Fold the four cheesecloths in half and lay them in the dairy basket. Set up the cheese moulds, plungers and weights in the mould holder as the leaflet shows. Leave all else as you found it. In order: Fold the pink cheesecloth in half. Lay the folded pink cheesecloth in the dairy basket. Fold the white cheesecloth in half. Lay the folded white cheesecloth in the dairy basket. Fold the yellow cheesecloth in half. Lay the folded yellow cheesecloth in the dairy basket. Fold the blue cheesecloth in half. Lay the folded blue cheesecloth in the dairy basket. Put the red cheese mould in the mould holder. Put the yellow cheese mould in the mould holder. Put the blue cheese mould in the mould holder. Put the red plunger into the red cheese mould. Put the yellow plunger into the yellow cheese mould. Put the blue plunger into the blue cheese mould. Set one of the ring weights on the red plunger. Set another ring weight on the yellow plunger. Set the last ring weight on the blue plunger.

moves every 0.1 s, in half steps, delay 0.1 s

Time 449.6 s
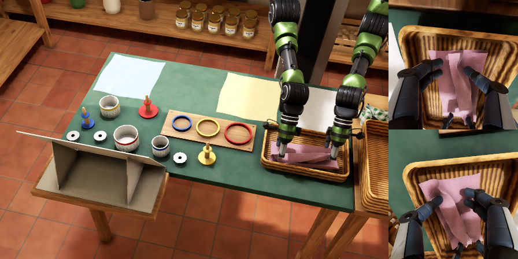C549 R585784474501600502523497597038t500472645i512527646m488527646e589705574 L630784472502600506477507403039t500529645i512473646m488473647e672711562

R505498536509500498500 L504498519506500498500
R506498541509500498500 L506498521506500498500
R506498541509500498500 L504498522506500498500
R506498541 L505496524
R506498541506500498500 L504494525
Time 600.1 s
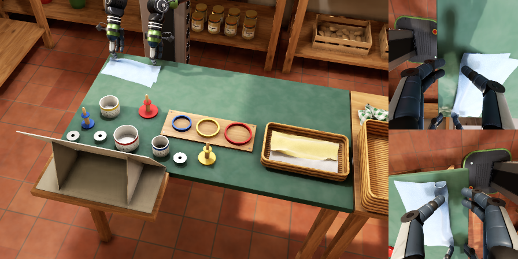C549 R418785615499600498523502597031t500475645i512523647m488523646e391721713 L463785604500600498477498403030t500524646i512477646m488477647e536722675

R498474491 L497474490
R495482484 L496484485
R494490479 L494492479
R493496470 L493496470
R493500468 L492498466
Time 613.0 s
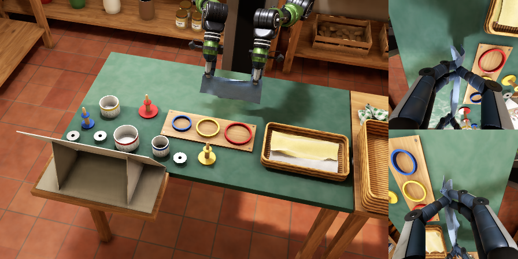C549 R524754544499600497522503598000t500485643i512499644m488497644e519727644 L568754534499600498478498402000t500514641i512503644m488505643e620727620

B500569501
B501567501
B501564501
B500560501
B500556501
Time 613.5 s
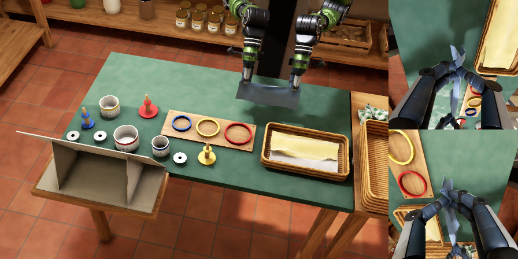C549 R556754537499600497521503598000t500485643i512499644m488497644e553727636 L600754527499600498478497402000t500514641i512503644m488505643e654727612

B500551501
B501547501
B500542501
B500537501
B500531500
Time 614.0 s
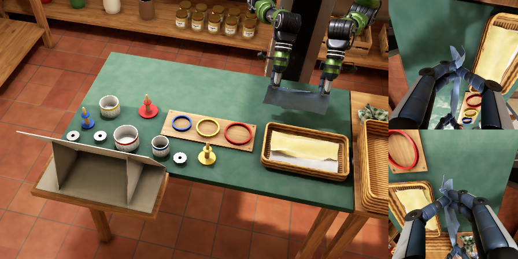C549 R585754530499600497521503598000t500485643i512499644m488497644e578727630 L629754520499600498479497402000t500514641i512503644m488505643e679727606

B501526500
B500520500
B500514501
B500507500
hold
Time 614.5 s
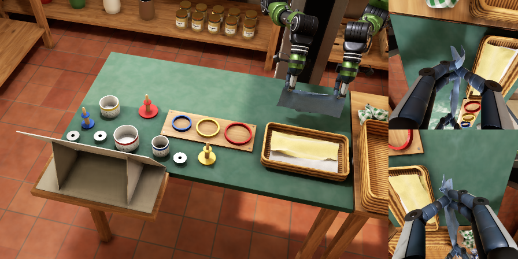C549 R597754527499600497521503598000t500485643i512499644m488497644e590727627 L641754517499600498479498402000t500514641i512503644m488505643e692727603

hold
hold
hold
hold
hold
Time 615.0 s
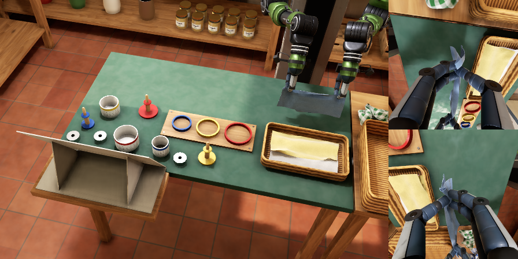C549 R597754527500600497521503598000t500485643i512499644m488497644e591727627 L641754517500600497479497402000t500514641i512503644m488505643e692727603

R500496493 L500496493
R495492484 L497492482498502501500
R494488475497502500500 L494488472
R493488470496502501500 L492488466496502501500
R492486466 L492486463
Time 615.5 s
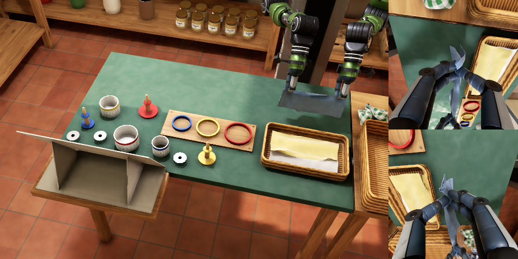C549 R597753525499600497521503598000t500485643i512499644m488497644e591727624 L641753515499600497478497402000t500514641i512503644m488505643e691727601

R492486463496502501500 L491486462496502501500
R491486462496502501500 L491486459496502501500
R490486457494502502500 L492488456494502502500
R489488456494502502500 L489488453
R488490451494502502500 L490490450494500502500
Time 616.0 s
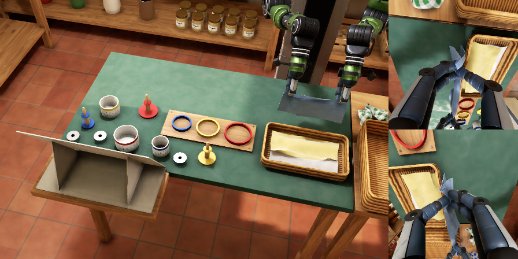C549 R595751517499600494522506597000t500485643i512499644m488497644e591726618 L639751507499600495477494403000t500514641i512503644m488505643e688726596

R487492450494502502500 L487492447493500500500
R486494445494500502500 L488494444491500502500
R485496441491500502500 L487496440491500502500t500477488
R485496436491500502500 L486496435491500502500
R483498430490500503500 L484498429490500503500
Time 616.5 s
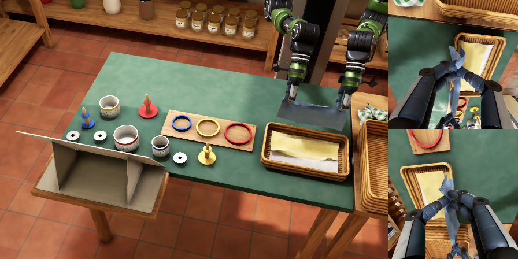C549 R593750506498600491523510597000t500485643i512499644m488497644e592724610 L637750496498599490477490403000t500514641i512503644m488505643e684724589

R482498426490500503500 L482498423490500503500
R480500420488500504500 L481498419488500504500
R479500416487500502500 L481498414487500502500
R479498413485500504500 L479500413487500502500
R478498411485500504500 L481500412485500504500
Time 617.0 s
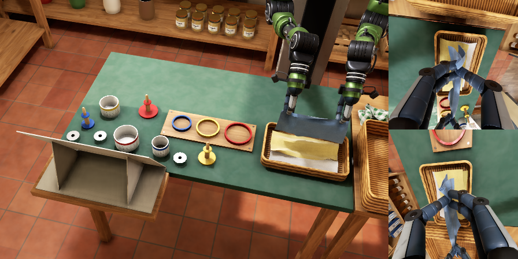C549 R589750493496599485523516596000t500485643i512499644m488497644e591721601 L633750482496599485477484404000t500514641i512503644m488505643e680721580

R478498411485500504500 L479500413485500504500
R479500413487500502500 L481498414485500504500
R480500417487500502500 L480498417487500502500
R481500422487500502500 L483500420487500502500
R481502424487500502500 L483502425488500504500
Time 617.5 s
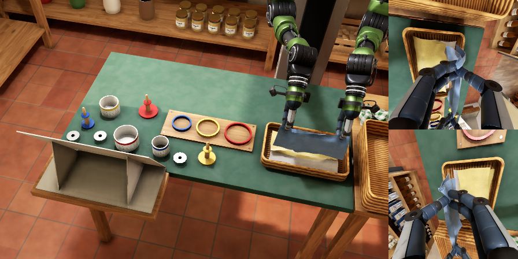C549 R585750473494597476522525594000t500485643i512499644m488497644e591716589 L629750463494597475478475406000t500513641i512503644m488505643e676715569

R483506428487500502500 L483506428488500504500
R484514432487502502500 L484512432488500504500
R486520438490502503500 L485520436490500503500
R487526450491500502500 L488526451491500502500
R491528464494500502500 L492530463
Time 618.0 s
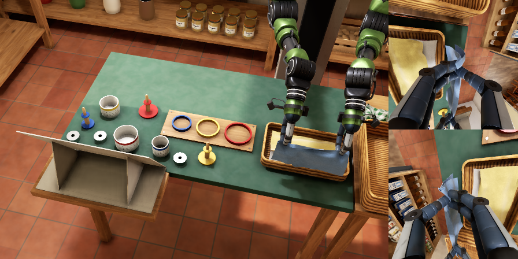C549 R581752459492595468522533592000t500485643i512499644m488497644e590709579 L625752448492595469478468408000t500513641i512503644m488505643e672708560

R494536479 L496536481496500501500
R498540491 L498540491
R499540498 L500540497
R501536504 L502538503m500519488
R502530513500500500500 L504530512500500500500
